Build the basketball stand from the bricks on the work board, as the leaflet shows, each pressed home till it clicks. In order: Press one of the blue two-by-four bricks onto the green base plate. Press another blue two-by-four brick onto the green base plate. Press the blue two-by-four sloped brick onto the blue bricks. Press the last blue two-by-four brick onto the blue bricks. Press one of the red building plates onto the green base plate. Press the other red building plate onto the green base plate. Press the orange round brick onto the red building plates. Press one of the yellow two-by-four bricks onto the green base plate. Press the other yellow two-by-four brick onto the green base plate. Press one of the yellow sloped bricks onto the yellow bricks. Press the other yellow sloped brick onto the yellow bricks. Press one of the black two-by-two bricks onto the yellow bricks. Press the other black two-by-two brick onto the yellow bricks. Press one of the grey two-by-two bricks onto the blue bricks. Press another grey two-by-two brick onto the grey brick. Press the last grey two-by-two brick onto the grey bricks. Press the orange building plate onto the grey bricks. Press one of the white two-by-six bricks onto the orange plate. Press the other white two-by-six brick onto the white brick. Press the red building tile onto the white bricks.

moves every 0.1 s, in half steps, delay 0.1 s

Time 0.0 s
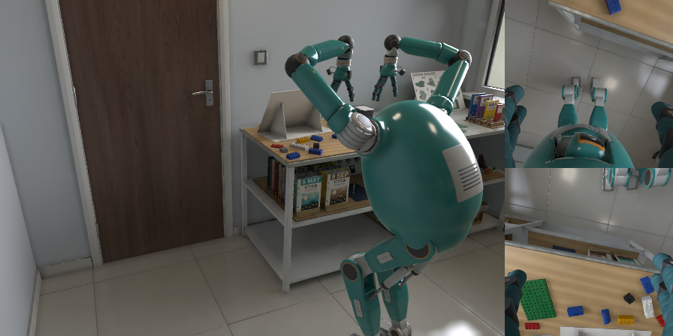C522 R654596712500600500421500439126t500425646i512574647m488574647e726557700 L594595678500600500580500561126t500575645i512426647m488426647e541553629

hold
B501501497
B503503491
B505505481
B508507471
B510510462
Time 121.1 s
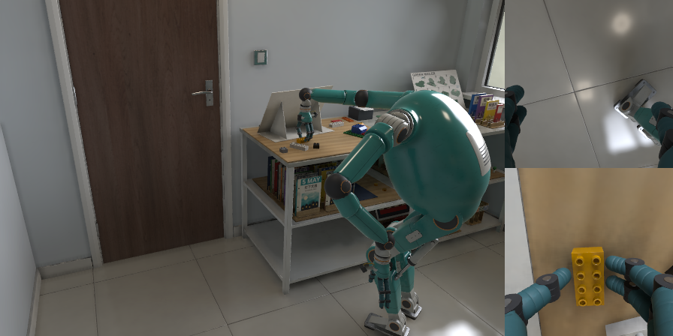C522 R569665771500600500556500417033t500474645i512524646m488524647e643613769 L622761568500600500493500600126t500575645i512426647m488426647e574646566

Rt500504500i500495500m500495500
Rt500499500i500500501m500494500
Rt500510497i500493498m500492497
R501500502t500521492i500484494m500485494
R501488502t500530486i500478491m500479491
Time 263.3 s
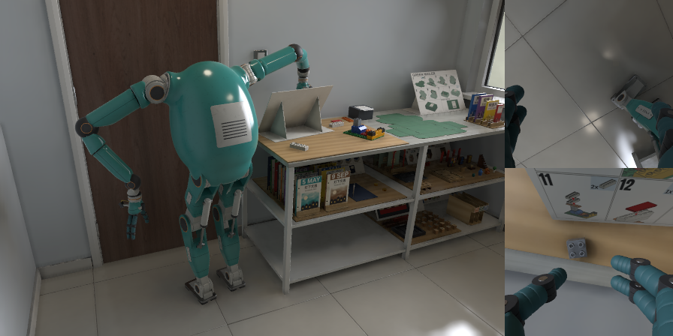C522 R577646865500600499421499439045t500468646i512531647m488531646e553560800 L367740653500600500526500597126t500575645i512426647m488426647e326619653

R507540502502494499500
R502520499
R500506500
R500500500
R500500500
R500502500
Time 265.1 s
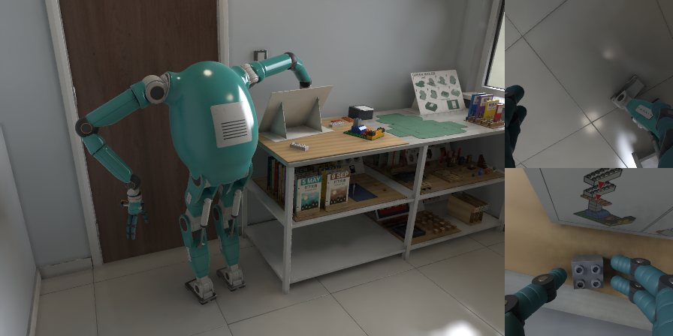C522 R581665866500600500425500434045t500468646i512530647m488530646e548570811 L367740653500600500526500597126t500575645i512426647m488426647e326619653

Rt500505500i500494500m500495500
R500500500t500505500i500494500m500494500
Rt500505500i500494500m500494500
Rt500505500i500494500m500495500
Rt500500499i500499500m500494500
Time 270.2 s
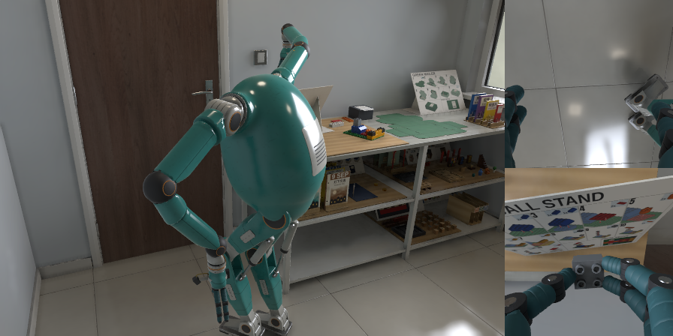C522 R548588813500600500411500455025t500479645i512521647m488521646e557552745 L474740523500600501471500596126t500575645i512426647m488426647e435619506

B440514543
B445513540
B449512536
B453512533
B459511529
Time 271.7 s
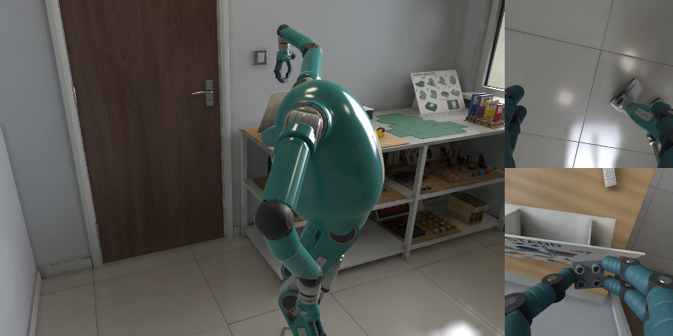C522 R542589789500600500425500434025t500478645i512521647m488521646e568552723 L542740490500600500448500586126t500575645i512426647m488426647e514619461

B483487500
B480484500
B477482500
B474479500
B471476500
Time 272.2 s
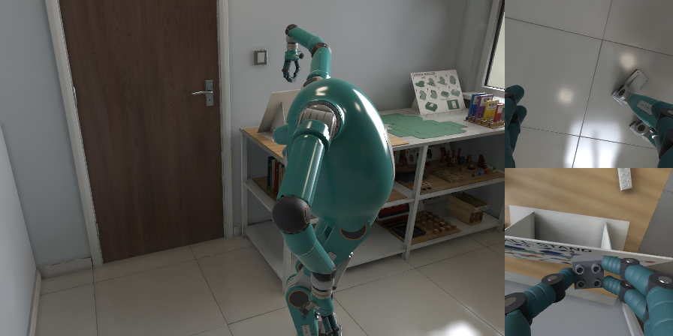C522 R554589795500600500425500434025t500478645i512520647m488521646e579552729 L554740496500600500448500586126t500575645i512426647m488426647e524619467

B468474501
B466472501
B463469500
B460467500
B458466500
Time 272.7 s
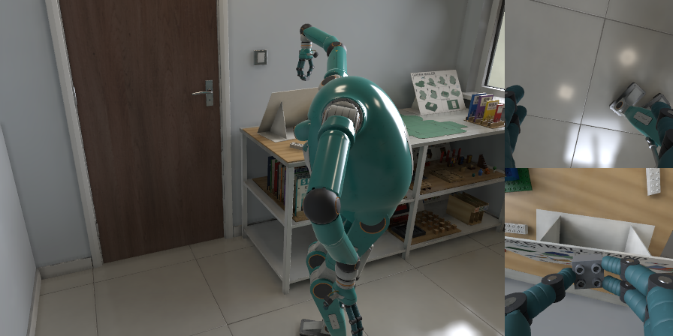C522 R575588807500600500425500434025t500478645i512520647m488521646e599552740 L575740508500600500448500586126t500575645i512426647m488426647e545619478

B457465500
B456464500
B455463501
B453462501
B452461500
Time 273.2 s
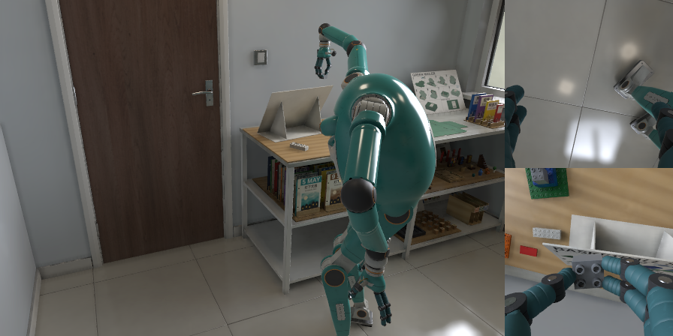C522 R602588823500600500425500434025t500478645i512520647m488521646e626552755 L603740524500600500448500585126t500575645i512426647m488426647e572619493

B452461500
B453461500
B453461500
B453462500
B454462501
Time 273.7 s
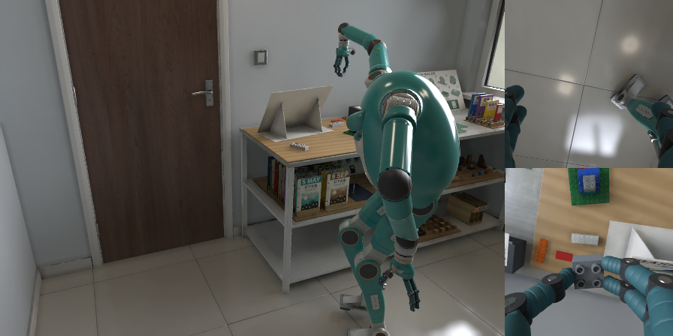C522 R631589840500600500425500434025t500478645i512520647m488521646e655552772 L633740541500600500448500585126t500575645i512426647m488426647e601619510

B455462501
B456464500
B457466500
B460467500
B462468500
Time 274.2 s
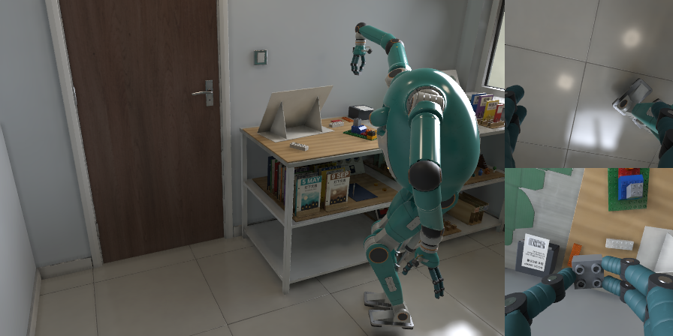C522 R659589855500600500425500434025t500478645i512520647m488521646e683552788 L660740556500600500448500585126t500575645i512426647m488426647e629619526

B464471500
B466473501
B469475501
B472477500
B476480500
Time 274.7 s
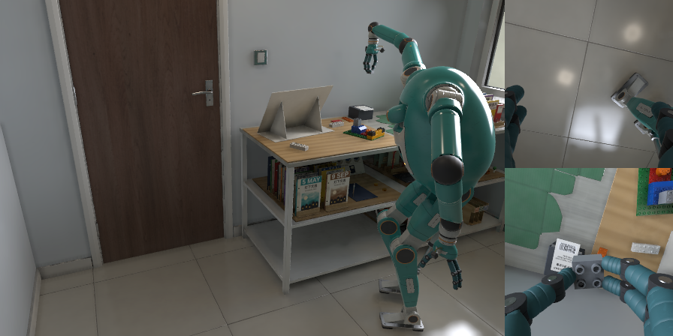C522 R679589867500600500425500434025t500478645i512520647m488521646e704552801 L681740568500600500448500585126t500575645i512426647m488426647e651619538

B479483500
B482485500
B485488500
B489491500
B493494500
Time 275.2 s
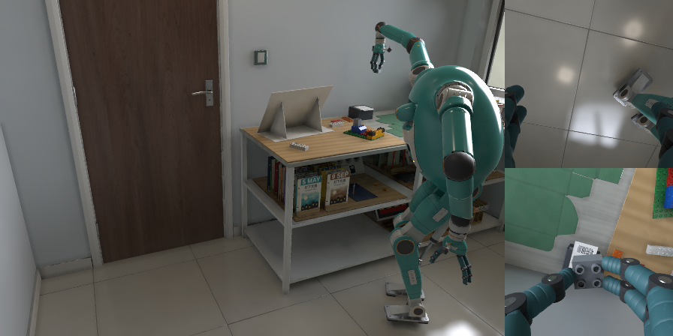C522 R691589874500600500425500434025t500478645i512520647m488521646e717552808 L693740575500600500448500585126t500575645i512426647m488426647e664619545

hold
hold
R492506488
R484516474
R477528457
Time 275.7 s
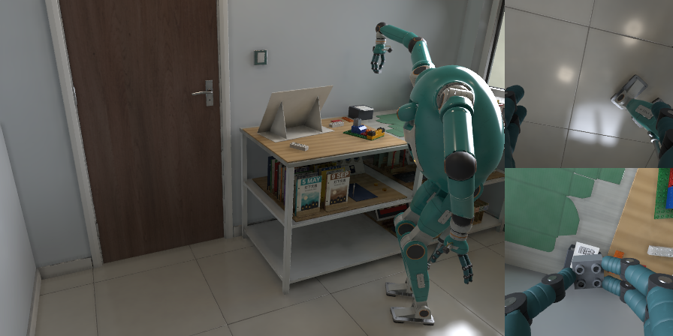C522 R690590873500600500425500434025t500478645i512520647m488521646e720551808 L694740575500600500448500585126t500575645i512426647m488426647e666619546

R468538443
R460546431498498501500
R456550423
R455552420
R455552420499498502500
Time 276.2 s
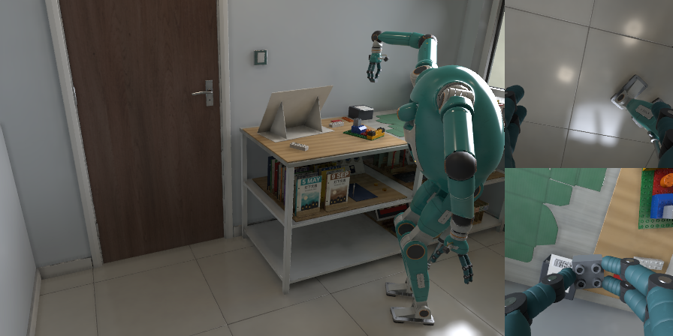C522 R680601855501600499425500433025t500478645i512520647m488521646e731547803 L694740575500600500448500585126t500575645i512426647m488426647e666619546

R455552420
R455552420
R455552422
R454552422498498501500
R454552422
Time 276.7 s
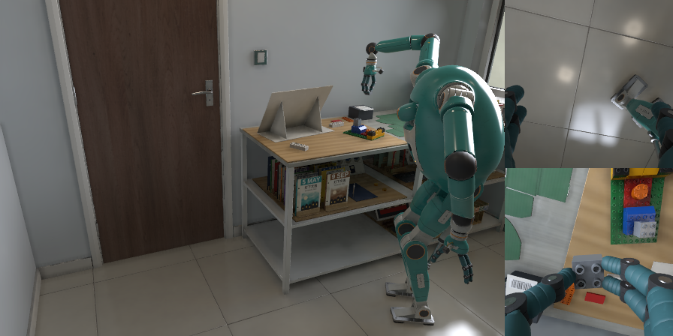C522 R668616834500600499426500433025t500478645i512520647m488521646e733546802 L694740575500600500448500585126t500575645i512426647m488426647e666619547

R455552422
R456556423
R459558427498498501500
R467556439
R474552454
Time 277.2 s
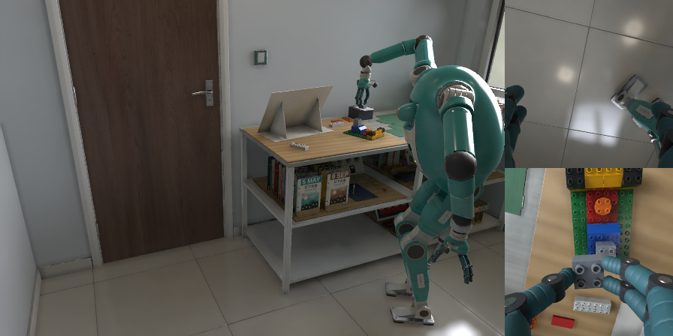C522 R656631813501600498427499432025t500478645i512520647m488521646e726548806 L694740575500600500448500585126t500575645i512426647m488426647e666619546

R486544475499500502500
R495534491
R500518500
hold
hold
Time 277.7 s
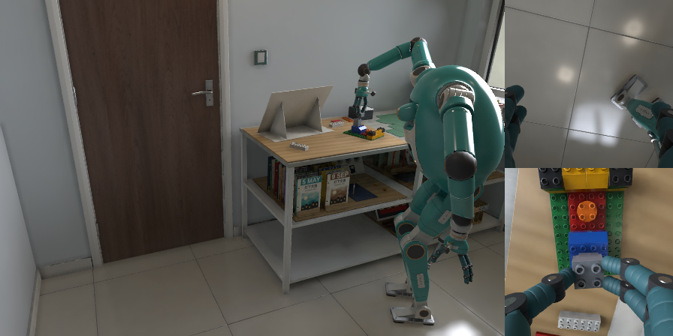C522 R653640809500600498427498432025t500478645i512520647m488521646e720551808 L694740575500600500448500585126t500575645i512426647m488426647e666619547

hold
hold
hold
R502500499
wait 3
R492508509498502499500
R484516515496504499500
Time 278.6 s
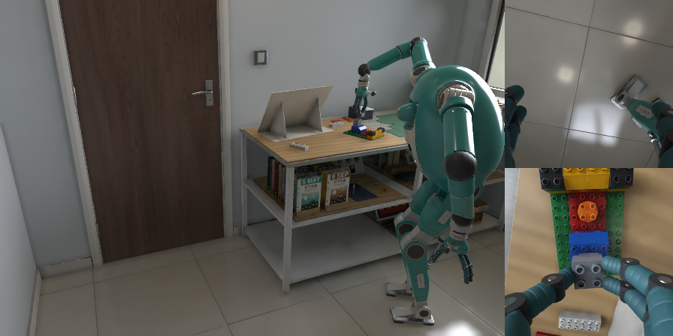C522 R653640809500600498427498432025t500478645i512520647m488521646e721551808 L694740575500600500448500585126t500575645i512426647m488426647e666619547

R484518515
R488512510498502501500
R495508506
R500508500
R500506500
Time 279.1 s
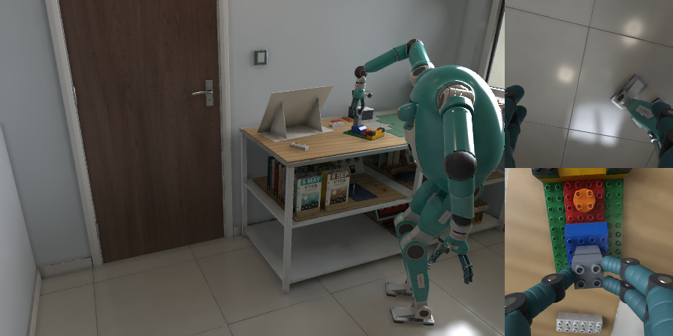C522 R650644812500600495425497434025t500478645i512520647m488521646e717554810 L694740575500600500448500585126t500575645i512426647m488426647e666619547

hold
hold
R500506500
R500510500
R500514500
R502518499
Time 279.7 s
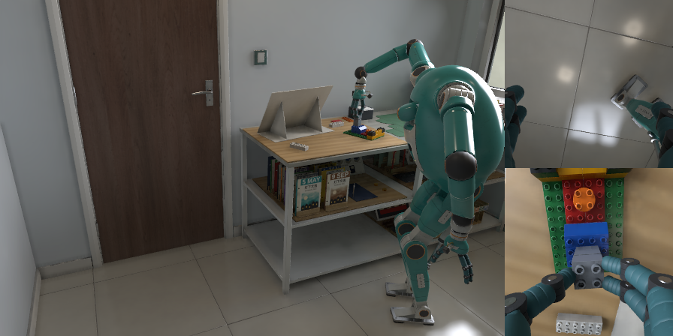C522 R650644812499600496425497434025t500478645i512520647m488520646e717554810 L694740575500600500448500585126t500575645i512426647m488426647e666619547

R502518499
R500520500
R500522500t500529487i500476491m500478492
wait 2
R502512501t500515495i500488497m500489497
R501506502t500499500i500499500m500499500
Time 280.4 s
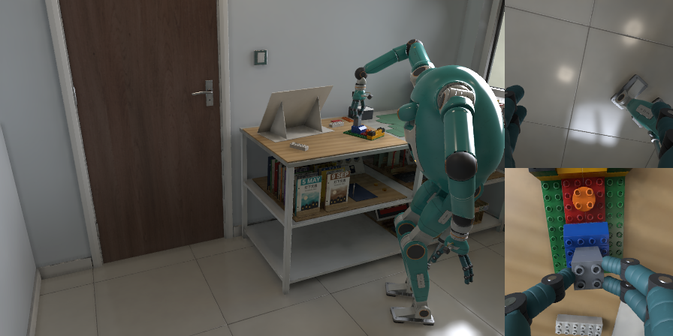C522 R650645812499600496425497434025t500478645i512520646m488520646e716554810 L694740575500600501448500585126t500575645i512426647m488426647e666619547

R500502500t500498500i500501500m500501500
R500498500t500498500i500502500m500502500
R501492502t500497500i500503500m500503500
R501484502t500495500i500506500m500505500
R501470504502498499500t500496500
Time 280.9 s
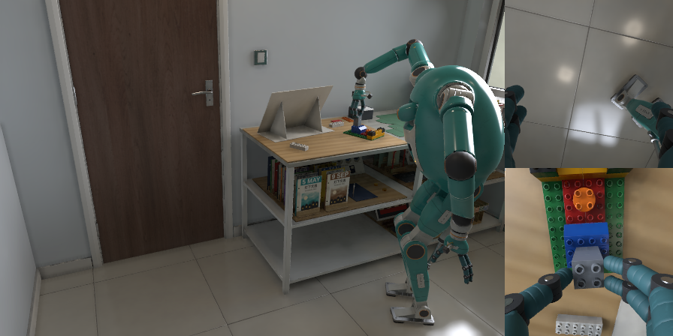C522 R650645812500600495425497434032t500475645i512523647m488523646e716554810 L694740575500600500448500585126t500575645i512426647m488426647e666619546

R500460515502494499500
R499468546504482499500m500502500
R500486577506472498500
R501502592507468496500
R502508598509466495500
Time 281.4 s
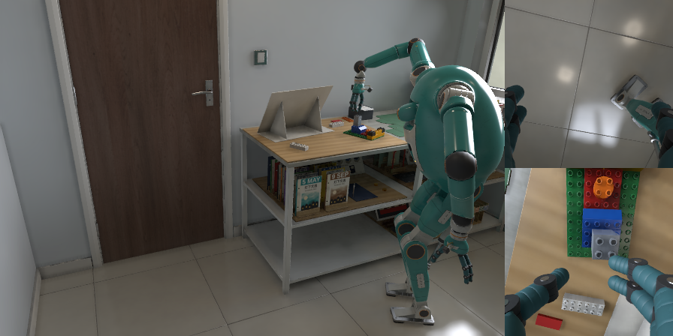C522 R650637821501600498434499425040t500471645i512528647m488528646e718553810 L694740575500600500448500585126t500575645i512426647m488426647e666619546

R503514599509464495500
R503516599509464495500
R503516599508464493500
R503516599508464493500
R500516598508464493500
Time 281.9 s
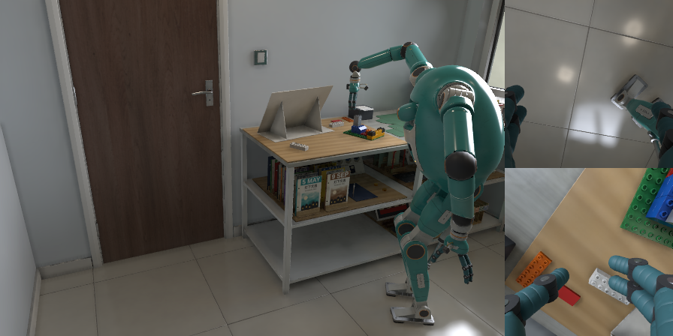C522 R651640849505600507462508408040t500471645i512528647m488528646e711558812 L694740575500600500448500585126t500575645i512426647m488426647e666619546

R500516598508464493500
R502520598508464491500e446540508
R502524596506466492500
R498528582507468494500
R501536566507472494500
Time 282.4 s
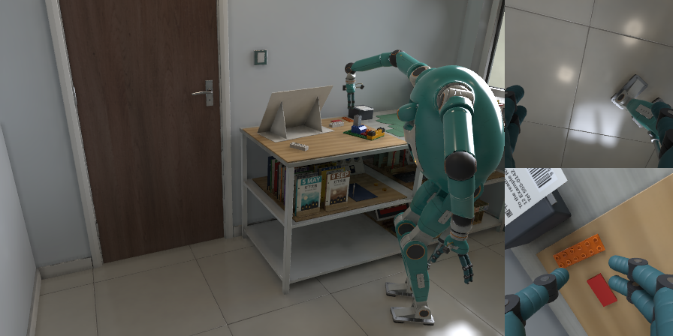C522 R652645876508599514495515401040t500471645i512528647m488528646e697569815 L694740575500600500448500585126t500575645i512426647m488426647e666619546

R501538537505482494500
R500534513
R499520502
hold
hold
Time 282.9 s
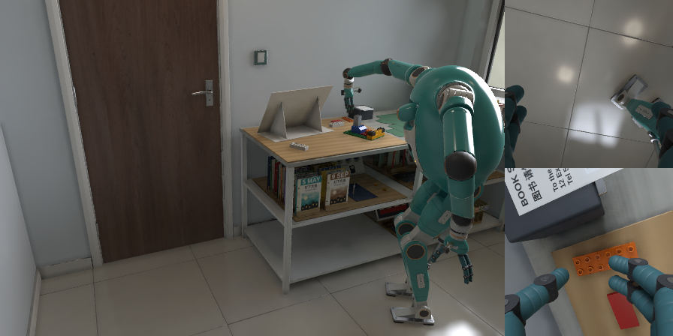C522 R652653885509598518509518402040t500471645i512528647m488528646e688579815 L694740575500600500448500585126t500575645i512426647m488426647e665619546

hold
R500508500t500507501i500491500m500492501
R500516500t500511501i500487500m500489501
R498526501t500512500i500488500m500488500
R498530501t500505499i500496499m500496499
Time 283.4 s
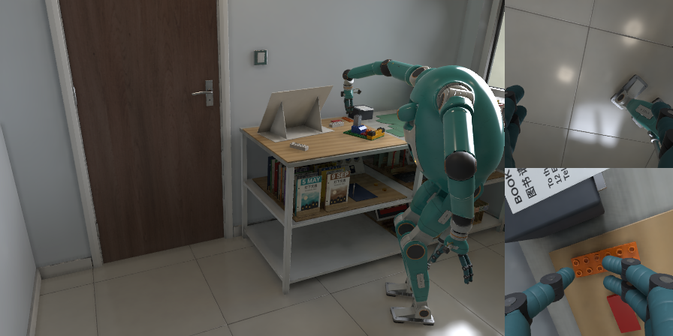C522 R652656885509598519509518402025t500478646i512520647m488521647e688580815 L694740575500600500448500585126t500575645i512426647m488426647e666619546

R498534501t500513495i500489496m500489496
R501532502t500504499i500496499m500496499
R500524500t500509497i500492498m500492498
R500516500t500496503i500503502m500502502
R500510500
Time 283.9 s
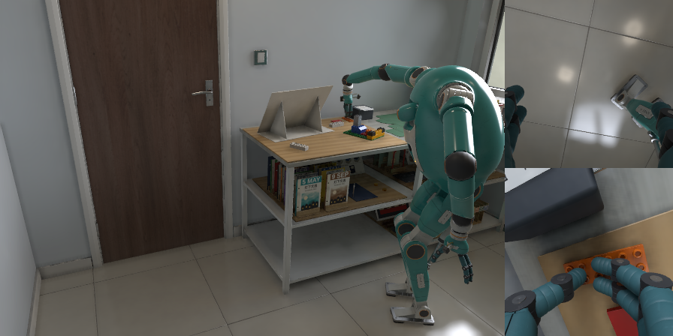C522 R652663886509598519509518402003t500490643i512510645m488511645e685586814 L694740575500600500448500585126t500575645i512426647m488426647e666619546

R500506500t500495502
R499506498m500504501
R500506494m500505502
R500504487
R502502480m500507503
